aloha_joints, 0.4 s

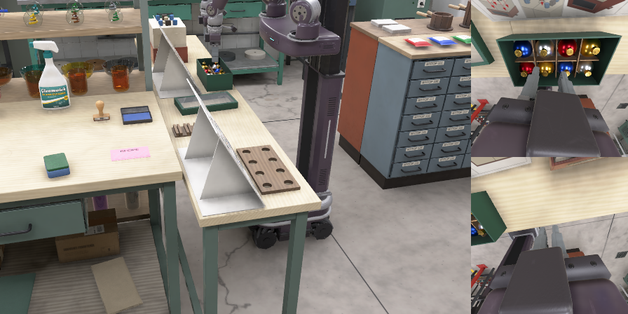R joints 40 17 46 92 -1 24 -39, 329 -415 133, 0 -1 -100, 0 -100 1, 13. L joints -45 37 29 82 0 32 32, 359 -117 126, -1 0 -100, -22 -98 0, 40. Torso joints 794. Base. Camera 882 2032 841, -25 -84 -49, -96 27 2
[-0.792, 0.638, 0.501, 1.439, 0.009, 0.567, 0.566, 0.43, 0.693, 0.304, 0.800, 1.611, -0.015, 0.420, -0.680, 0.14, 0.794, 0.000, 0.000, 0.000]

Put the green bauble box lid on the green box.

[-0.650, 0.584, 0.530, 1.504, -0.008, 0.531, 0.160, 0.43, 0.688, 0.285, 0.795, 1.624, -0.014, 0.433, -0.680, 0.43, 0.794, 0.000, 0.000, 0.000]
